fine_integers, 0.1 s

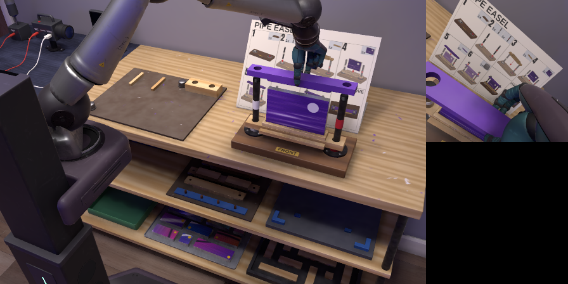R 506 -422 246, -16 0 -99, 99 -2 -16, 35, tips 15 22 124, 23 72 125, 6 72 125, -10 43 56, -22 42 51. Base. Camera -499 -653 847, 69 35 -63, 42 -91 -4
50556,-42205,24578,-21604,-21081,1748,3483,1509,2229,12387,2347,7207,12545,602,7218,12476,-1008,4331,5581,-2200,4206,5108,0,0,0

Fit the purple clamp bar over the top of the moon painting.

50383,-42101,24024,-21651,-21099,1506,1989,1750,4848,11676,2193,5691,12191,555,5905,12049,-1018,4357,5556,-2131,4124,5072,-4,-6,3
